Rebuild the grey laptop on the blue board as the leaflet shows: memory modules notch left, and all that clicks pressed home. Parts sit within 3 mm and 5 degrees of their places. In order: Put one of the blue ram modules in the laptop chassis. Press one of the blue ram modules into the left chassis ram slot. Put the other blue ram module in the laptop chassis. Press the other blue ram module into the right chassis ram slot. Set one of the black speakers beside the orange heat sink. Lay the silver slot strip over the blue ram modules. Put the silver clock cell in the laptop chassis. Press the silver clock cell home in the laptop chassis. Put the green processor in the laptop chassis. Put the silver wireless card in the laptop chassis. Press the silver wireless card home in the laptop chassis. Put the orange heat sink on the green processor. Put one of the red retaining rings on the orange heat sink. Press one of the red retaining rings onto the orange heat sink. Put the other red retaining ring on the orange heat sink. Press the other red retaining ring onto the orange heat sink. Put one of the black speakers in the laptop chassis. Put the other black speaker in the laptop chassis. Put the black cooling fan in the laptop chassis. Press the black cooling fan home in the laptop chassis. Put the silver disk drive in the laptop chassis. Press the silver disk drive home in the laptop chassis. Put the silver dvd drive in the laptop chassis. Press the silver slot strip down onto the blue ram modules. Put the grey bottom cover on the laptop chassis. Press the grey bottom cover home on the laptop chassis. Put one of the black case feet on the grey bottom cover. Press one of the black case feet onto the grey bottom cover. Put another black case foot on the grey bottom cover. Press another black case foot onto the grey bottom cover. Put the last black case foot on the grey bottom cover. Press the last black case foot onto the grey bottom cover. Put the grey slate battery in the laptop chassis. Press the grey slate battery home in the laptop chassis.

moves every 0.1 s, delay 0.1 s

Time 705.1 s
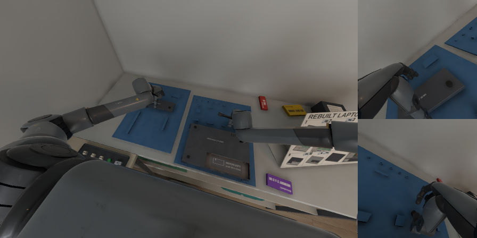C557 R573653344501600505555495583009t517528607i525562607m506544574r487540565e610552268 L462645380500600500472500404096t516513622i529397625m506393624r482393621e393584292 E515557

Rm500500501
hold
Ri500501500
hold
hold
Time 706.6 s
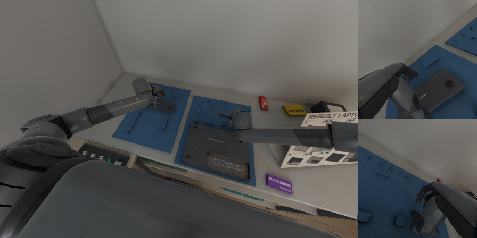C557 R574654344501600505555495583011t517527607i526566609m506544575r487540567e610552268 L462645380500600500472500404096t516513622i529397625m506393624r482393621e393584292 E515557

R502510498
R501509499
R500507499
R500504500
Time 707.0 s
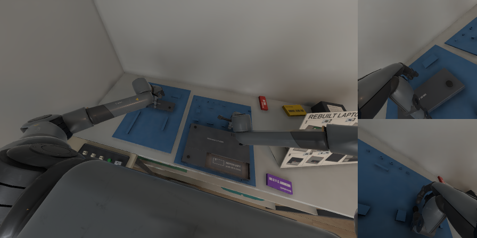C557 R575658342502600504555495583011t517527607i526566609m506544575r487540567e609555268 L462645380500600500472500404096t516513622i529397625m506393624r482393621e393584292 E515557

hold
R500501500
hold
Rt500499501
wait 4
Rt500502500i500497500
R499501500t500505500i500495500
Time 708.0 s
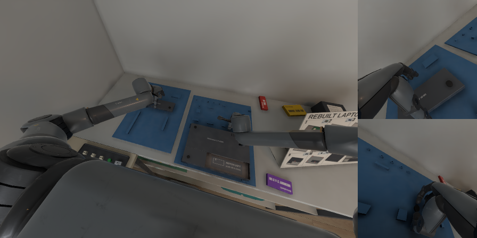C557 R575659342502600504555495583011t517527607i526566609m506544575r487540567e609556268 L462645380500600500472500404096t516513622i529397625m506393624r482393621e393584292 E515557

hold
Ri499495500
Ri499495500
Ri499495500
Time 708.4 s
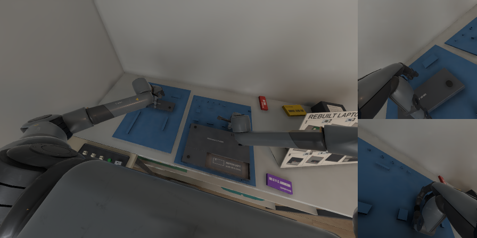C557 R574659342502600504555495583005t517531607i525561609m506544575r487540567e609556268 L462645380500600500472500404096t516513622i529397625m506393624r482393621e393584292 E515557

Rt500498500i500499500
Rt501501499i500498498m500500498r500500498
Rt501503498i500497497m500500497r500500497
Rt501503499
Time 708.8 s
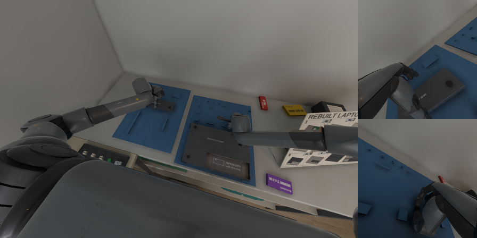C557 R574659343502600504555495583004t517530607i525558609m506544575r487540567e609556268 L462645380500600500472500404096t516513622i529397625m506393624r482393621e393584292 E515557

Rt501505499i500496499m500500497r500500497
Rm500500497r500500497
Rm500500497
Rm500500497r500500497
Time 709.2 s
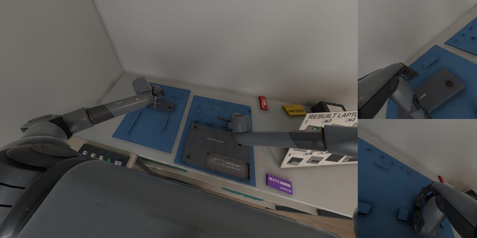C557 R574659342502600504555495583003t517531607i525557608m506544571r487540563e609556268 L462645380500600500472500404096t516513622i529397625m506393624r482393621e393584292 E515557

Ri500496498m500500497r500500497
hold
Rm500500497r500501497
hold
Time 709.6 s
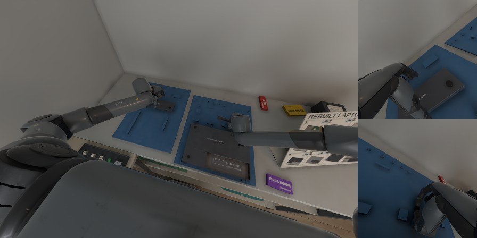C557 R574659342502600504555495583003t517531607i525557609m506544567r487540559e609556268 L462645380500600500472500404096t516513622i529397625m506393624r482393621e393584292 E515557

hold
R501497500m500501498r500501499
R501493500e501493500
R500491500e501492500
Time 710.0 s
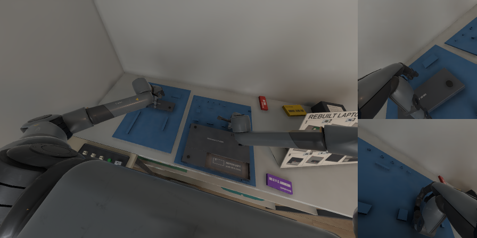C557 R574659342502600504555495583003t517531607i525557609m506544565r487541557e609555268 L462645380500600500472500404096t516513622i529397625m506393624r482393621e393584292 E515557

R500493500e502494498
R499495500e501497499
Re501498499
hold
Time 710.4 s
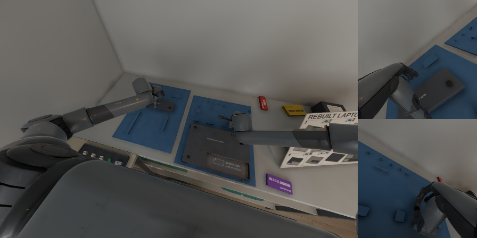C557 R574656342502600504555495583003t517531607i525557609m506545564r487542557e610553268 L462646380500600500472500404096t516513622i529397625m506393624r482393621e393584292 E515557

hold
hold
hold
hold
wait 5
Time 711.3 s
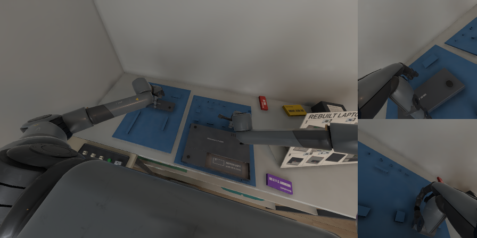C557 R574656342502600504555495583003t517531607i525557609m506545564r487542557e610553268 L462645380500600500472500404096t516513622i529397625m506393624r482393621e393584292 E515557

R500492500
R501484498500499500500
R504479489500493500500
R509479478500487500500e518478472
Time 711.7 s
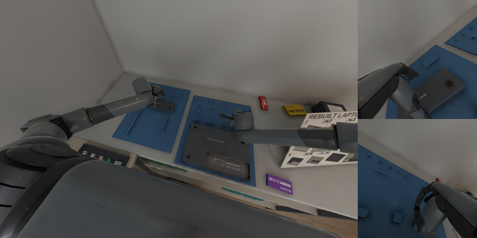C557 R575651341502600504553495584003t517531607i525557609m506545564r487542557e611551266 L462645380500600500472499404096t516513622i529397625m506393624r482393621e393584292 E515557

R514487466500481500500e521480460
R517496458500477501500e521486450
R516500457500476501500e516488451
R514501461500478500500
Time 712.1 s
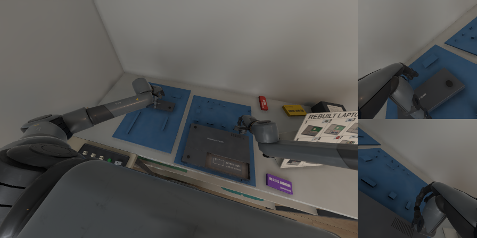C557 R581646326500600505526495596003t517531607i525557609m506545564r487542557e619543250 L462645380500600500472500404096t516513622i529397625m506393624r482393621e393584292 E515557

R510504472500485500500
R506506484499491501500
R503504493
R501502498500499500500
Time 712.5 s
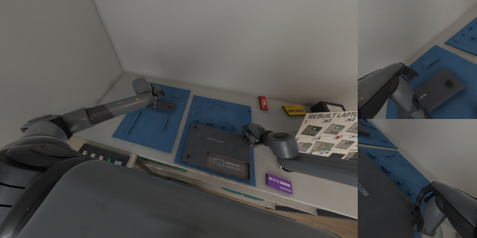C557 R585648316499600505506495600003t517531607i525557609m506545564r487542557e622540236 L462645380500600500472500404096t516513622i529397625m506393624r482393621e393584292 E515557

hold
hold
hold
hold
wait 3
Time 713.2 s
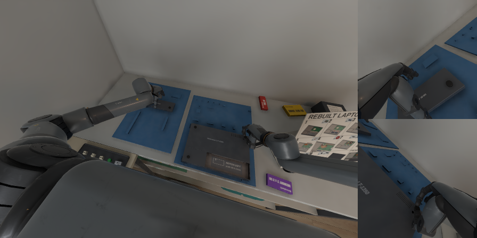C557 R585648316499600505506495600003t517531607i525557609m506545564r487542557e623541235 L462645380500600500472500404096t516513622i529397625m506393624r482393621e393584292 E515557

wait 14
Rt500504499r500501500
R500501500
R500504500
R500506500t501505498i500495498
R500506500
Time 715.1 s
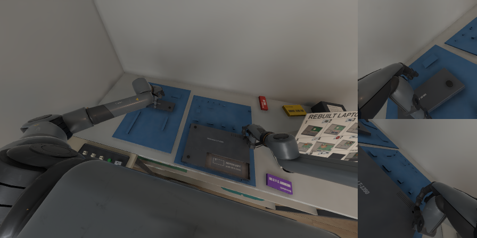C557 R585649316499600505506495600003t516531607i525557609m506545564r486543557e623541236 L462645380500600500472500404096t516513622i529397625m506393624r482393621e393584292 E515557

R500505500
hold
hold
hold
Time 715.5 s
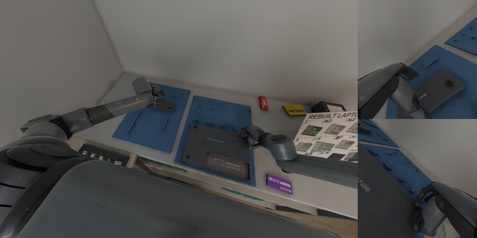C557 R584651316499600505506495600003t516531607i525556609m506545564r486543557e623543236 L462645380500600500472500404096t516513622i529397625m506393624r482393621e393584292 E515557

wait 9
R500502500
R500503500
R500503500
R501503500
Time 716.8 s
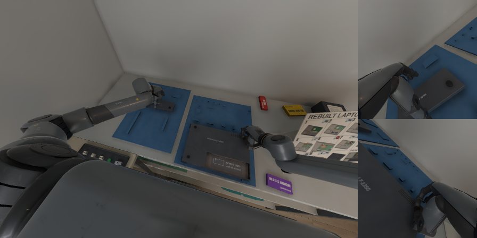C557 R585652316499600505506495600003t516531607i525556609m506545564r486543557e623543237 L462645380500600500472500404096t516513622i529397625m506393624r482393621e393584292 E515557

hold
hold
hold
hold
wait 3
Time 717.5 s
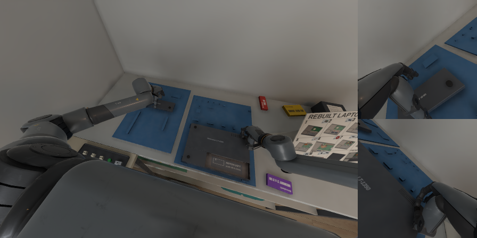C557 R585652316499600505506495600003t516532607i525557609m506545564r486543557e623544237 L462645380500600500472500404096t516513622i529397625m506393624r482393621e393584292 E515557

hold
Rt501503499i500497499
Rt500501500i500499500
Rt500499500i500501500
Rt500498500i500501500
Rt500497500i500502499
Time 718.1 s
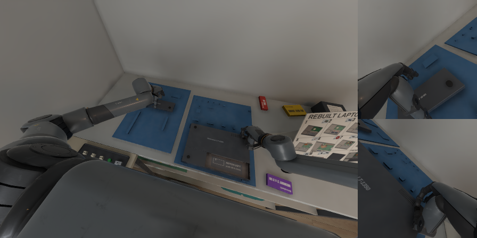C557 R585652316499600505506495600003t516531607i525557609m506545564r486543557e623544237 L462645380500600500472500404096t516513622i529397625m506393624r482393621e393584292 E515557

Rt500497500i500503499
Rt500496501i500504500
Rt500495501
hold
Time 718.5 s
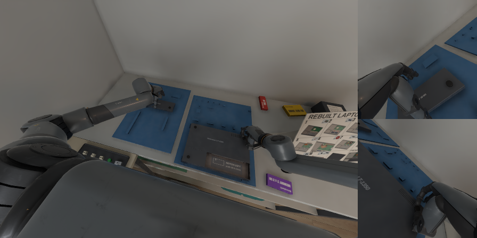C557 R585652316499600505506495600007t516529606i525560608m506545564r486543557e623544237 L462645380500600500472500404096t516513622i529397625m506393624r482393621e393584292 E515557

Rt500496501
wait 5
Rt499498502
hold
hold
hold
R500502499
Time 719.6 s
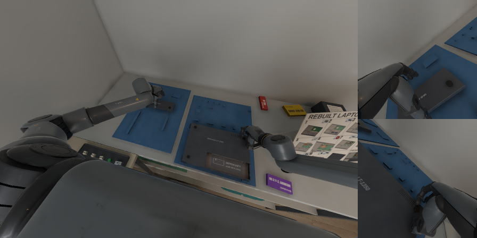C557 R585652316499600505506495600011t516526606i525562609m506545564r486543557e623543237 L462645380500600500472500404096t516513622i529397625m506393624r482393621e393584292 E515557

Rt500498501
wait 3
Rt500498500
hold
R500499499t500498500
R500493499t501498501i500502500m500499509r500498508
R500490502500500501500t501500501i500501499m500499511r500497510
R499492506500500503500t502505499i500496497m500499508r500498507
R499496509500500504500t500503501i500501500m500500505r500499504
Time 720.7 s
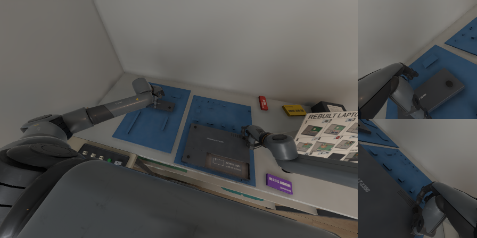C557 R585650316498600505506495600012t517525607i525563609m506544570r487541563e623542236 L462645380500600500472500404096t516513622i529397625m506393624r482393621e393584292 E515557

R500499511499500505500t501503500i500498500m500500501r500500501
R500500509499500504500t499501501i500503502m500500501
R499500504t500500501i500502501
hold
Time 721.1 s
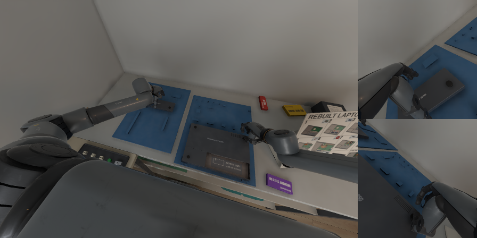C557 R584649320492600504506497600008t518529607i525562608m506544574r487540566e622542237 L462645380500600500472500404096t516513622i529397625m506393624r482393621e393584292 E515557

hold
hold
hold
R501504500
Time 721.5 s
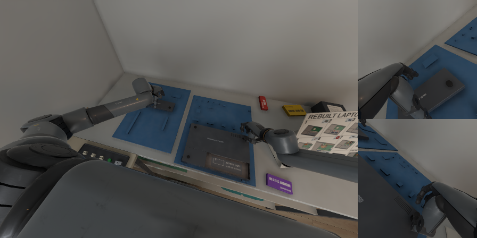C557 R584649320492600504506497600009t517528608i526564609m506544574r487540566e622542237 L462645380500600500472500404096t516513622i529397625m506393624r482393621e393584292 E515557

R500507500
R500509500
R500510500
R500512500t500500501
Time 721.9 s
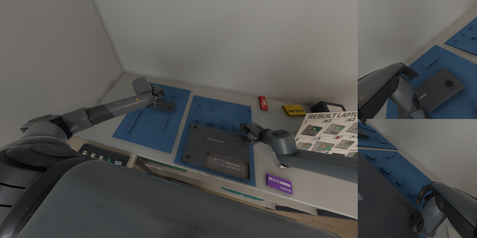C557 R584651320492600504506497600009t517529606i526564609m506544574r487540566e623544239 L462645380500600500472500404096t516513622i529397625m506393624r482393621e394584292 E515557

R500514501e499509505
R501514501e499507505
hold
R500513502t500498504 L501502503
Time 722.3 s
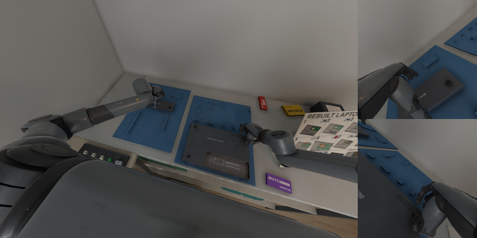C557 R585652321492600504506497600007t518530604i526564609m506544574r487540566e623545240 L462645381500600500472500404096t516513622i529397625m506393624r482393621e394584293 E515557

Rt500497505
Rt500497506
hold
Rt499496507
R500514502
R501516502t500496507
R501517502t500495507
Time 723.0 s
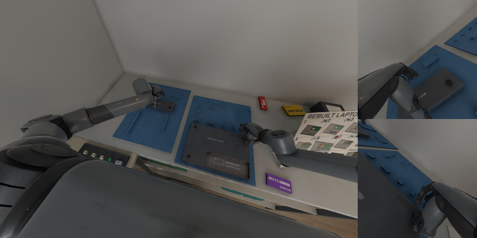C557 R585652321492600504506497600008t517530605i526564609m506544574r487540566e623544241 L462645381500600500472500404096t516513622i529397625m506393624r482393621e394584293 E515557

Rt500495508
hold
hold
hold
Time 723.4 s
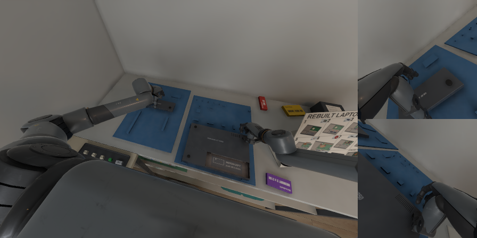C557 R585652321492600504506497600009t517529605i526564609m506544574r487540566e623544241 L462645381500600500472500404096t516513622i529397625m506393624r482393621e394584293 E515557

hold
hold
hold
Rt500497507
hold
hold
hold
hold
Rt500498506
hold
Rt501498506
hold
hold
hold
R500518500
Rt500499506
hold
hold
hold
Rt501498506
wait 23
Rt501497506
hold
hold
R500509500
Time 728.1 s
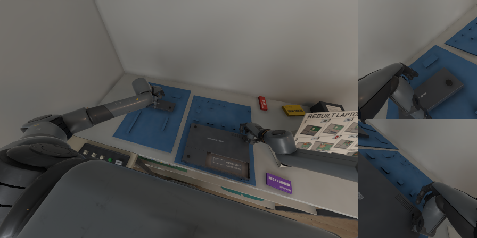C557 R585652321492600504506497600008t518529605i526564609m506544574r487540566e623544241 L462645381500600500472500404096t516513622i529397625m506393624r482393621e394584293 E515557

R500500500
R499487501t500496506
R500474499t500493504i501503500
R506464496501504499500t499491499i501509500
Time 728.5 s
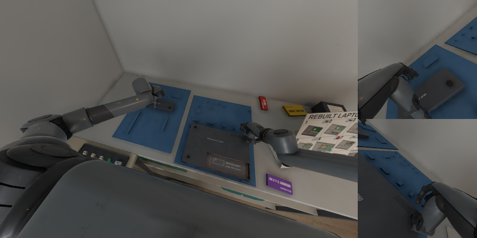C557 R584649320492600503506498600010t518527610i526564609m506544574r487540566e622542237 L461646380500600499472499404096t516513622i529397625m506393624r482393621e393584291 E515557

R514461491499508497500t499488498i501514501e499479474 L500499498
R520463489498511496500t499485504i501517508e498482470
R522468488497512496500t499485511i501518515e497485471
R518477490497509496500t500482513i501515514 L501501501
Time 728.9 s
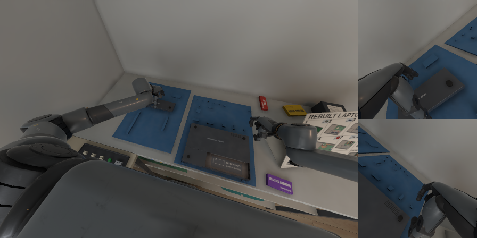C557 R590633317496600503517498599029t517515611i527577611m506544574r487540566e622532227 L462645380500600500472500404096t516513622i529397625m506393624r482393621e394584292 E515557

R511486494498506497500t500483508i501517507 L499501501
R505493498t500484502i501514501 L499501500
Rt500490499i501511499
Rt500493498
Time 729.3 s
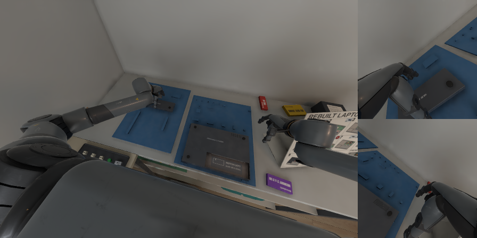C557 R596625314500600500526500596061t517494623i528600625m506544574r487540566e621529220 L462645380500600500472500404096t516513622i529397625m506393624r482393621e393584292 E515557

hold
hold
hold
hold
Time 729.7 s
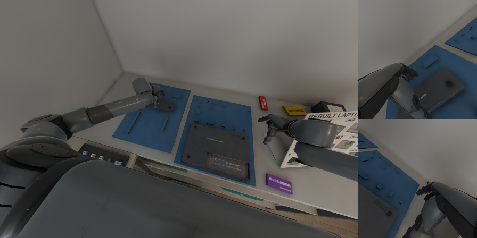C557 R596625314500600500526500596071t517487622i529605624m506544574r487540566e621529220 L462645380500600500472500404096t516513622i529397625m506393624r482393621e393584292 E515557

hold
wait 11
L500505499t500492502i500502500m500504500r500504500
L501510498i500503500m500506500r501506500
L501513497i500503500
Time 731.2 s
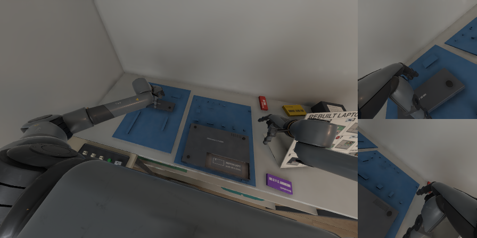C557 R596625314500600500526500596071t517487621i529605624m506544574r487540566e621529220 L462646380500600500472500404096t516512622i529398625m506394624r482394621e393584292 E515557

L500513498i500499499m500501500r500505500
L500511499t500492501i500498499m500501500
L500509500t500499500i501495498m500503500
L500506500t500496501m500502501
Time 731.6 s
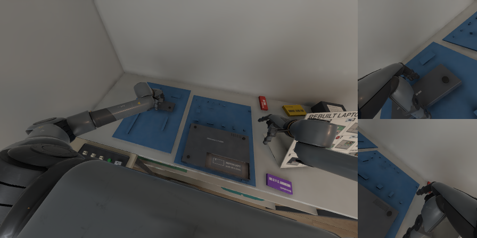C557 R596625314500600500526500596071t517487621i529605624m506544574r487540566e621529220 L462651379500600500472499404087t517505624i528405627m506398624r483401621e395587291 E515557

Lt500487501i500501500m500505500
Lt500502499i500497498m500501500
Lt500496500m500502500r500504500
L500499500t501491501i500499500m500503501
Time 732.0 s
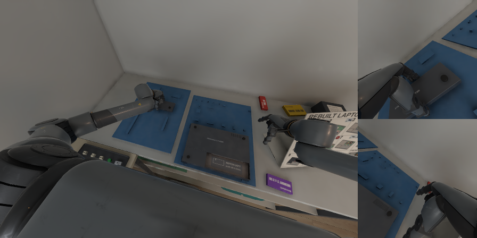C557 R596626314500600500526500596071t517487621i529605624m506544574r487540566e621529220 L462653379500600499472499404075t517496625i528408627m506402625r483401621e395588291 E515557

Lt501476500i500507500m500508500r500505500
Lt501476499i500509500m500508500
Li500509500
Lt501482498i499513500m500507500r500503500
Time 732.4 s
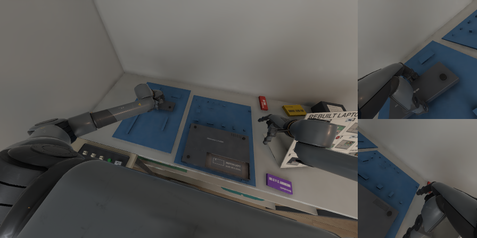C557 R596625314500600500526500596071t517487621i529605624m506544574r487540566e621529220 L462653379500600499472499404067t517490625i528407627m506407625r483406621e395588291 E515557

Lt502481497i499514500m500508499r500505501
hold
Lt502479498m500508500
Lt502477497i499513500m500508500r500503500
R500500499500501500500
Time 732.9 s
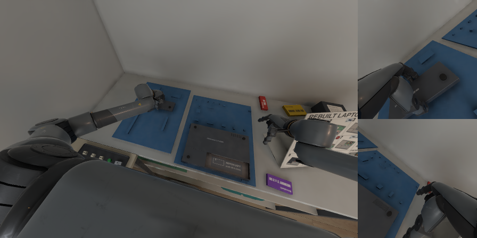C557 R596626314500600500526500596071t517487621i529605624m506544574r487540566e621529220 L462653379500600499472499404066t517491624i528409626m506408624r483408621e395588290 E515557

hold
R500500500500500500500
hold
hold
L500498500
